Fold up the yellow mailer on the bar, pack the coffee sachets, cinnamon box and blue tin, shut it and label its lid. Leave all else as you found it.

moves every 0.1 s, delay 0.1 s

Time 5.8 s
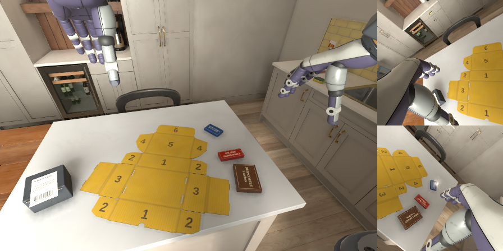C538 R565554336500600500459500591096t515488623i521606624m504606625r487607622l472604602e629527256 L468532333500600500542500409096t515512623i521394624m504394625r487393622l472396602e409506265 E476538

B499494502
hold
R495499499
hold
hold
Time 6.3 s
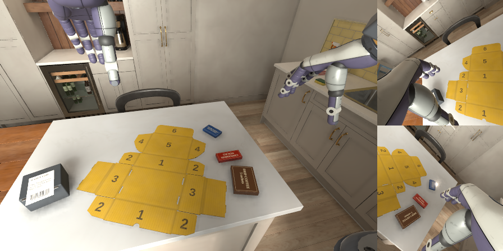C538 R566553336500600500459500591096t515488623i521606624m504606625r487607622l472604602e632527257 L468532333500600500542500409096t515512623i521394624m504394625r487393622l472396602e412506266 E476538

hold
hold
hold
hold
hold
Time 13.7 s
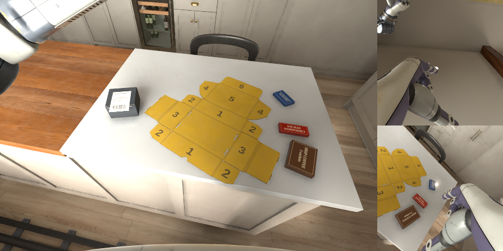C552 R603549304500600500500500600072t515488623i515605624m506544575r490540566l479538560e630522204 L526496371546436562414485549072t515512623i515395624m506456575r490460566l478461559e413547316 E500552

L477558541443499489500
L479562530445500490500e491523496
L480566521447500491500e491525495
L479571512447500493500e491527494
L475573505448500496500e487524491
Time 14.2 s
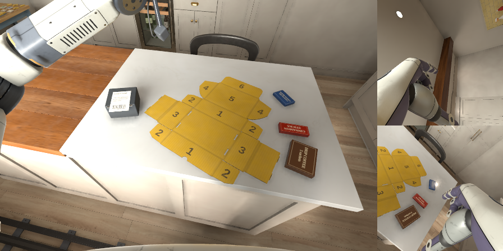C552 R603549304500600500500500600072t515488623i515605624m506544575r490540566l479538560e630522204 L514529391539510591416545531072t515512623i515395624m506456575r490460566l478461559e409559314 E500552

L471575498451499500500e486520490
L468572493457499503500e486519489
L467566489463499506500e487517489
L467559486469499508500e487513489
L468553483473500509500e488510490
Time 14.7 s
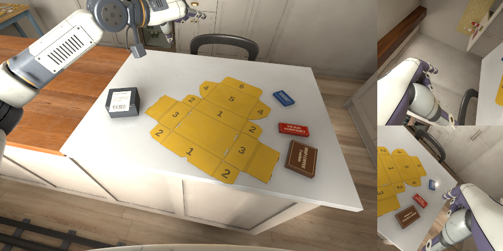C552 R603549304500600500500500600072t515488623i515605624m506544575r490540566l479538560e630522204 L499568389538573557416553487072t515512623i515395624m506456575r490460566l478461559e402570309 E500552

L469546483476500508500e488510489
L471539483480500508500e490508491
L473534483482500508500e492507492
L477528484485501507500
L480522486488501505500
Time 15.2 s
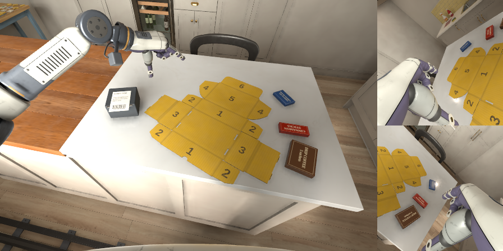C552 R603549304500600500500500600072t515488623i515605624m506544575r490540566l479538560e630522204 L484591379526594523410532469072t515512623i515395624m506456575r490460566l478461559e397575304 E500552

L485517489491501504500
L489513491493500503500
L493508495495500502500
hold
L499501499
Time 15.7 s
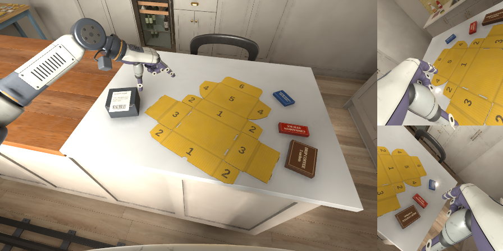C552 R603549304500600500500500600072t515488623i515605624m506544575r490540566l479538560e630522204 L476599373520598508408521466072t515512623i515395624m506456575r490460566l478461559e394576302 E500552

hold
L500500500
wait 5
R491520513501491501500t500502501i500499501 L500510500t500498501i500502501
R482539526503482502500t500503501i500497501 L500520500t500495501i500505501
R476551534503477503500 L501527501t500498501i500505502
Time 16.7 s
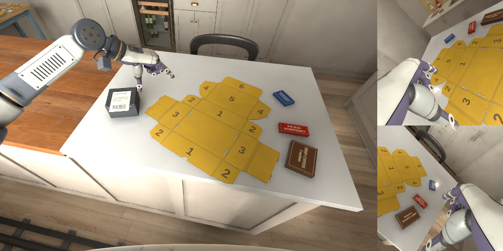C552 R602551305500600501496499600071t515488623i515606624m506544575r490540566l479538560e631524206 L476601373520598508408521466072t515512623i515395624m506456575r490460566l478461559e394577302 E500552

R477551536504476503500t500503501i500498501 L501527502t500493502i500511502m500500499r500500499
R477550534504477502500t500506502i500496501m500500499l500501499 L500526502t500495501i500503501r499500500
R476550532504477502500t500504500i500499500 L499526500t500492502i500508502m500500499r500500499
R475549532504477502500t500508502i500493502r500500499 L499527499t500499499i500500499m500500501r500500501
R476549533504477503500t500501499i500500499r499500500 L500530499t500499499m500500501
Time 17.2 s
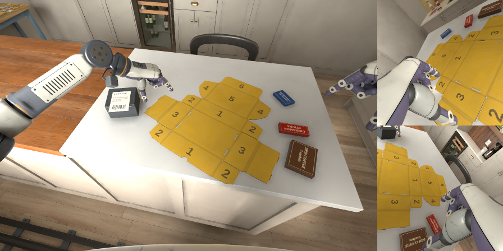C552 R589577322494600505457493590061t515495625i515598626m506544574r490540566l479539559e642539226 L476614373520598507408521466058t515503625i515404627m506456574r490460566l478461559e394583299 E500552

R477550534504477503500t500506501i500494501r500500499 L500534500
R477551534504477503500t500499499i500501499r500500501 L500537501t500498499i500502499
R477550534504477502500t500505501i500494501r501500500 L500540501t500497500i500503500r500500499
R477549533504478502500t500515501i500485501m500500497r500500498l500500498 L500538500t500486501i501514501m500500497r500500497l501499498
R477550531504478502500t500502500i500498500m500499500r499500500l500499500 L499532499t500496501i500505501m500500499r500500499l501500500
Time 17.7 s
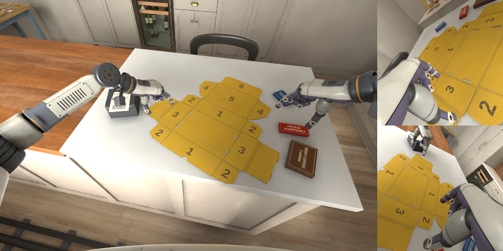C552 R577603339487599507425485564054t515499625i515594626m506544574r490540566l479539559e643564251 L476632373520598507408521466054t516500624i515408625m506456575r490460566l478461559e396591297 E500552

R478552529504479502500t500511500i501490500m500500498r499500498l500500499 L499525500t500501500i500497500r500500501e503507498
R483547524503483502500t500495499i500506499m500500502r500500501l500500501 L500513500m500500501
R488544518503488501500t500509499i500491499m500500499r500501499l500501499 L500505500m500500501l500500501
R493540511502493500500t500495499i500505499m500500502r500500502l500500501
R496539504501496500500t500505499i500494499m500500498r500500498l501500499
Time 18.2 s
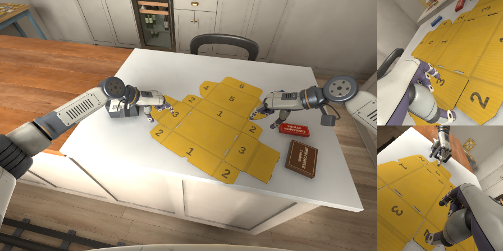C552 R568627352481598507409480536040t515509626i515585627m506544573r490540565l478539558e633586269 L476642373520598507408521466051t516498625i515408626m506456574r490460566l479461559e398594296 E500552

R499533501t500491499i500510499m500500501r500500502l501500501
R500526500m500500501r500500501
R500514501
R500505500
hold
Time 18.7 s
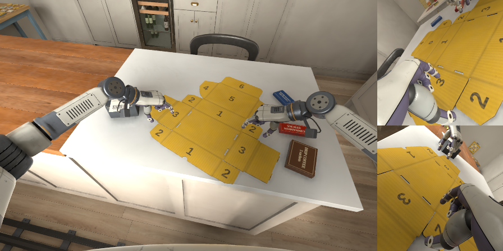C552 R566642354480598507408479533049t515503624i515591625m506544574r490540566l479540559e629594271 L476642373520598507408521466051t515498625i515408626m506456574r490460566l479461560e398594296 E500552

hold
hold
hold
R500509502 L502509502
R501517504 L503517503
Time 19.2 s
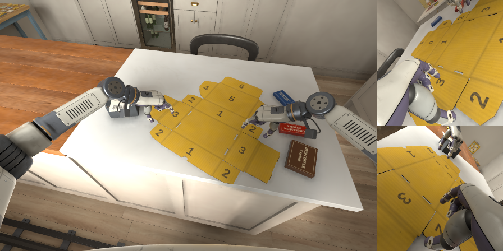C552 R566642354480598507408479533051t515502624i515592625m506544574r490540566l479540559e629594271 L476642373520598507408521466051t515498625i515408626m506456574r490460566l479461560e398594296 E500552

R501519503 L503520503
R501513502 L501514502
R500508500 L500510500t499499500
Rt499500500
hold
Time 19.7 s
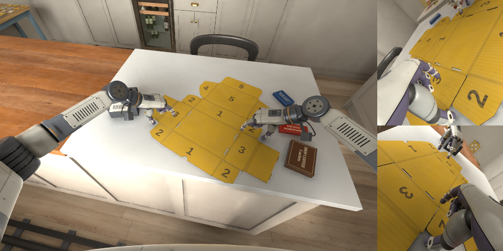C552 R567647356481598507408480533050t515502624i515592625m506544574r490540566l479540559e627596273 L477647375519598508408521466051t515498625i515408626m506456574r490460566l479461560e401597298 E500552

R500508502
hold
R498506500 L502507501t499500500
R496503499e502498498 L504504503
R493501499 L507502504
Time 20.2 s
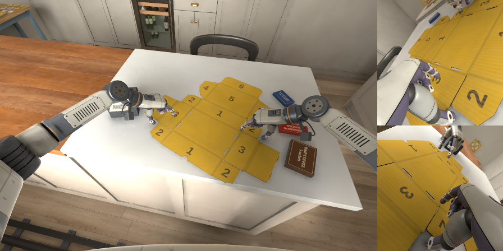C552 R567647356482598507408481533050t514502624i515592625m506544574r490540566l479540559e627596273 L477647375518598507408520466051t515498624i515408626m506456574r490460566l479461560e401596298 E500552

R490501498t502500501 L509502505
Rt503501501 L508502496t499496500
R498501500t503502501 L505502481t499495500
R502501502t504504501 L501502466
R503501502t503504500 L499502455t502497500
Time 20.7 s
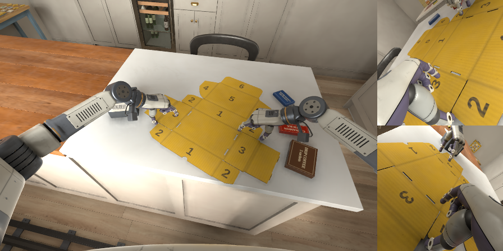C552 R564647354481598507408480533053t514499625i515592625m506544574r490540566l479540559e628595272 L480647372519598507408520466051t513498624i515408626m506456574r490460566l479461560e401597297 E500552

R502501502 L498502452
R499502502 L498502454t503500500e474495477
R496501504 L498502459t504502501
R494501506t499503500 L497502462
R491501509 L496502465t504502501
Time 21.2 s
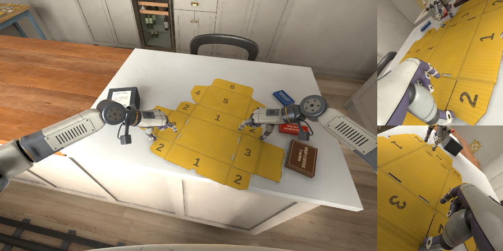C552 R565647356481598507408480533052t517501624i515592625m506544574r490540566l479540559e627596273 L479647351519598508408521466049t513495624i515408626m506456574r490460566l479461560e388595286 E500552

R488501511t498503500 L494502467t504503500
R485501514 L493502470
R483501516 L492502473
R480501519 L491502476
R478501521 L490502479t503502500
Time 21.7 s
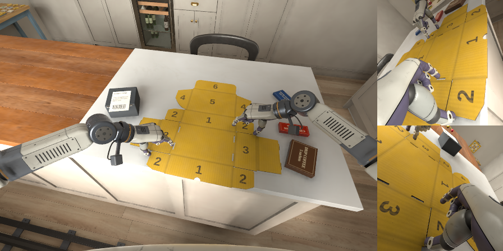C552 R559647361481598506408480533051t515502624i515592625m506544574r490540566l479540559e622598279 L476646335519598508408521466051t515498625i515408626m506456574r490460566l479461560e380593276 E500552

R475501523t499503501 L489502482
R472501525 L488502485t502502500
R472501525 L488502489
R476501522 L489502493
R485499517t500503500 L491500494t500502500
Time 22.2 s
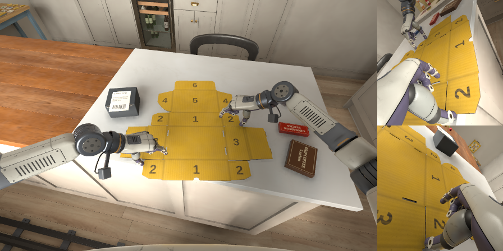C552 R546647373481598506408480533051t514502625i515592625m506544574r490540566l479540559e611601291 L471647327519598508408521466051t517498625i515408626m506456574r490460566l479461560e375589269 E500552

R496496513 L493497492
R504491499501499501500t501503498i500497498e505495499 L502491498499503502500t499505499i500498499
R506486475501496501500t501505500i500492500e521493485 L519485511499508506500t499502500i500498500
R507488457500493500500t501517500i501480499m500500497r500500497l500500498 L533486522499511509500t498503500i500495500
R508494451500492501500t500500497i500498495m500500501r500500501l500499500 L539494527498512510500
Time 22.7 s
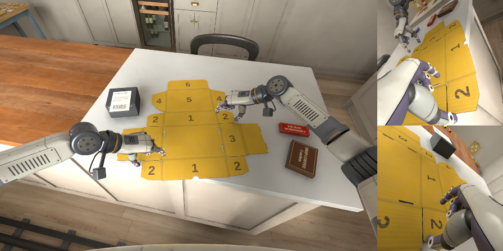C552 R544644373480598507407479531044t515506624i515588624m506544574r490540566l479540559e611599292 L472644326517598506406518470055t516502624i515407625m506456574r490460566l479461560e376588271 E500552

R507501451500492501500t500498492i500503492m500500501r500500501 L538502528498512510500t499504500i500496500
R506505450500493501500i499506492 L537505528498512510500
R504506449500492501500t499500492i499499492l500500501 L533505525499512509500t500504500i500497500
R505506450499492501500t500505495i500498499 L527504519499510507500t500502500
R506507449499492500500t500512497i501490499m500500498r500500498l500501499e521490472 L518502512499506505500e524497522
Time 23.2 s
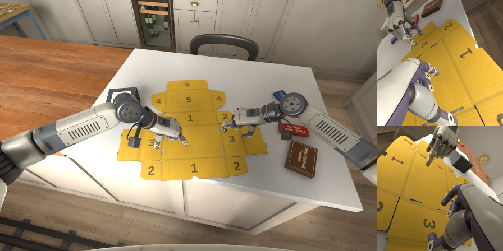C552 R547644348479598505404478518038t515510616i515582615m506544574r490540566l479539559e624598276 L489644339500600500400500491064t515507624i515400625m506456574r490460566l479461560e397594295 E500552

R506507450500493500500t501505494i501496495m499500500r500501500l501500500e521486472 L508501505
R504507454500493501500t501506497i501494497m500500499r500500499l501500499
R502505463499494501500t500496497i500503495m500500501r500500501l500500501
R502503476499496500500t500499497i500501497
R501502490t500504500i500496498m500500499r500500499l500500499
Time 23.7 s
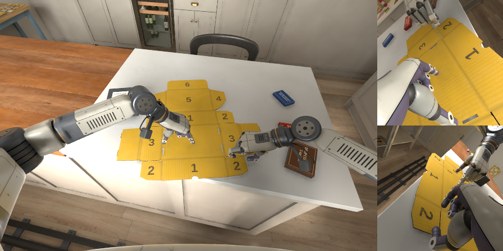C552 R549647325478597502403477506026t516518610i516575611m506544573r490540565l479539559e633593263 L494644343496600500400496496065t515508624i515399625m506456574r490460566l479461560e403593301 E500552

R501501498t500501498i500500499m500500501r500500501l501500500
Rt500504499i501494498m500500499r500500499l501500499
Rt500498498i500502499m500500501r500500501l500500501
L500501500
L502509503
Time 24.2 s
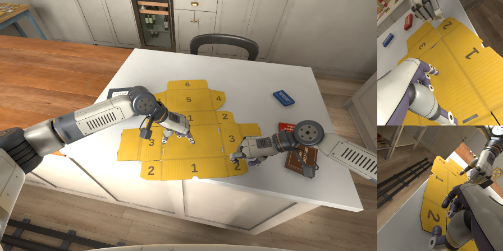C552 R549647322478597501403478505023t516520607i517572607m506544574r490540565l479539559e634592261 L494644343496600500400496496065t515508624i515399625m506456574r490460566l479461560e403593301 E500552

L504518505500499500500
L503520504
L501515502
L499513500500499501500
hold
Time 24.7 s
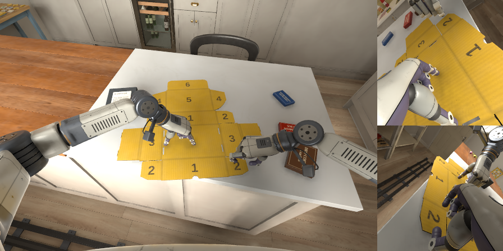C552 R550647322478598501403478505026t516518607i516576607m506544574r490540566l478539560e634592262 L495649345498600500400498495065t515508624i516400626m506456574r490460566l479461560e405596301 E500552

Li499500500
Lt501500500
hold
R502506506500499500500 L500512502
R504514511500498500500 Lt501499500
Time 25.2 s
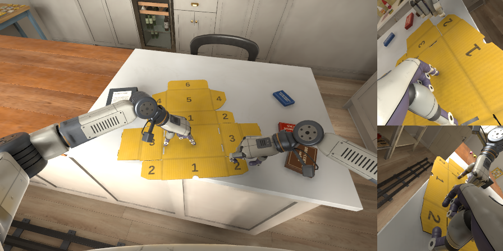C552 R550647322478598501403478505026t516518607i516576607m506544574r490540566l478539560e634592262 L495649345499600500400499495066t515508624i515400625m506456574r490460566l479461560e405596301 E500552

R505518513 Li499499499
R504515509
R499509505
R494504502 Lt501497501
R491500502 Li499497499
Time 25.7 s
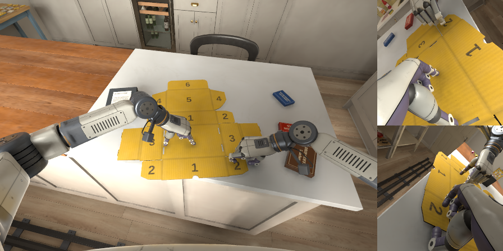C552 R550652326478598501403478503026t516518606i516576607m506544574r490540566l478539560e631596264 L495649345499600500400500495066t515509624i515401626m506456574r490460566l479461560e405596301 E500552

R493494502 Li499496498
R493487502t501500500 Lt501497501i499496498
R492479502t501502499 Lt501497501i499496498
R487476501 Li499495497
R483475501t500504498 Lt500496501i499494497
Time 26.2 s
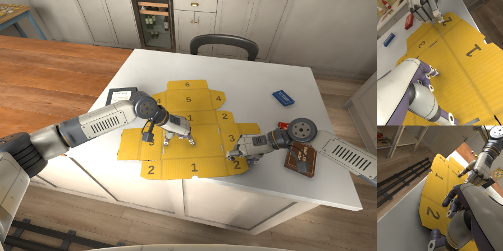C552 R548648326478598501402478503030t516515608i516576607m506544574r490540566l478539560e631595265 L495649345499600500400499495065t515509624i515402626m506456574r490460566l479461560e404596301 E500552

R477478500 Li499493496
R471482500499499501500t500504498 Lt500496501i499491496
R467488500t500504498 Li499491496
R465496500 Li499494498
R465504500
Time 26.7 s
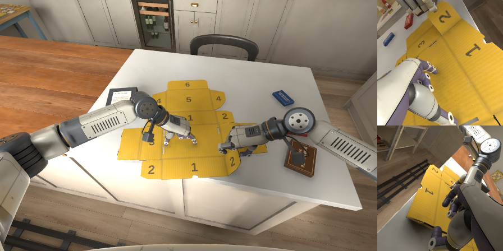C552 R538636325478598501402478503025t516520605i516576607m506544574r490540566l478539560e629595271 L495650345498600500400498495068t515508624i514394622m506456574r490460566l479461560e405596302 E500552

R465512500t500498501e483515515 Li500501501
R468520501t500495502e482516513 Li500503502
R471525501 Li500505503
R476525501t501497501 Li500506502
R482526501 Lt499495501i500505502
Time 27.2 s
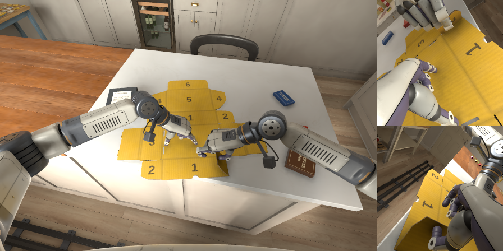C552 R521641324478598500402478503026t516518606i516576607m506544574r490540566l478539560e620602278 L495649345497600500400497495068t516507625i515392623m506456574r490460566l479461560e405596301 E500552

R488523501t500498500 Lt499486503i500518505m500500498r500500498l500499498
R493516501t500499500 Lt500480503i501523506m500500497r500500497l501500497
R500503502 Lt500472502i501531505m500500497l501500497
R507487503 Lt500472501i501531504m500500497r500500497l501500497
R514476504 Lt500481501i501524503m500500497r500500497
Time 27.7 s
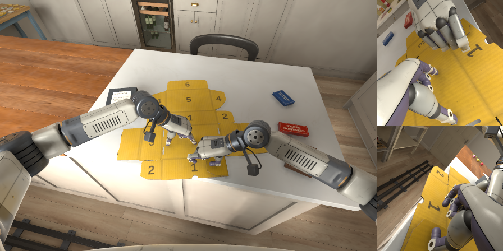C552 R516650323478597500403478503028t516517607i516576607m506544574r490540566l478539560e615607279 L495649345498600501400498495057t515500626i515400625m506456571r490460564l479461557e405596302 E500552

R520472504 Lt500493500i501514502m500500497r500500497l500500498
R526476504 Lt500501500i501507501m500500497r500500497l500500498
R530480504t500501500 Lt500506500i501502501m500500497l500500498
R533486504 Lt500508499i501500500m500500497r500499497l500499498
R534491504 Lt500510499i501497500m500499498
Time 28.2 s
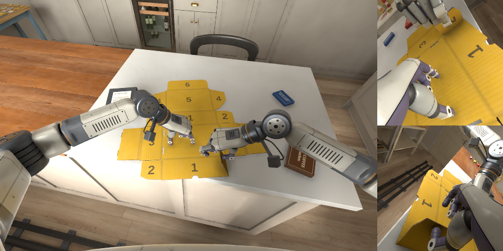C552 R526637324478597501403478503028t517517607i516576607m506544574r490540566l478539560e624599276 L496648345498600501400498495045t515491627i514407627m506456567r491460560l479461553e405596302 E500552

R527495494 Lt500509498i501497499r499498499l500499500
R514497475 Lt500508498i501497499m500500502r499499502l500500502
R497504462 Lt500506499i500497500m500501503r500500503l500500503
R483514463 Lm500501504r500501503
R477526477 Lm500500504r500501503l500500502
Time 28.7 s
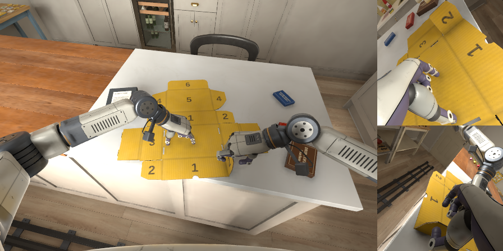C552 R536635315478598501403478503027t516518607i516576607m506544574r490540566l478539560e633592266 L495649345499600501400499495058t515502625i515403626m506456567r490458560l478460554e405596301 E500552

R478537494 Lt500502500i501498500l501501502
R486535507e486520507 Lm500500502r500500502
R494521515e491511508 Lm500500502l500500502
R500501517 Lt501500500i501499500l500500501
R501485515 Lt500495501i501504501m500500499r500500499l500500499
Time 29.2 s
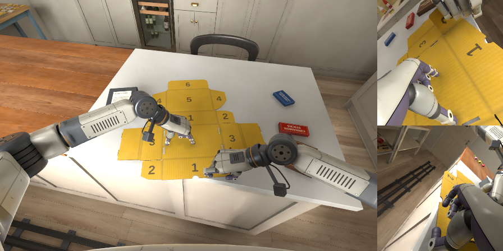C552 R528648311478597501403478503027t516518607i516576607m506544574r490540566l478539560e628600266 L495649345500600501400500495060t515504625i514403626m506456571r490459563l479461557e405596301 E500552

R501476516 Lt500494501i501505501m500500497r500500497l501499498
R500473521 Ll501499498
R500474529t498500500 Lm500500497r500500497l501499498
R499478536t496500499 Lt500498501i501502501m500500497r500500497l500500498
R499484542 Lt501500500i501501500r500499498
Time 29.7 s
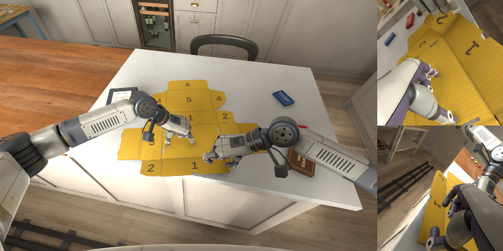C552 R527637319478597501403478503027t520517607i516576607m506544574r490540566l478539560e626598273 L495649346499600501400499494058t514503625i514403626m506456569r490459561l479460555e405596301 E500552

R499491546t494501499 Lt501501500i502499500r500499500
R499501547t494500500 Lt501500500i502500500m500500501l500500501
R499511547t495500500 Lt501501499m500500502r500500502
R500511532t496500500 Lt500502499i501499500
R501502504t497500500 Lm500500502r500501502l501501502
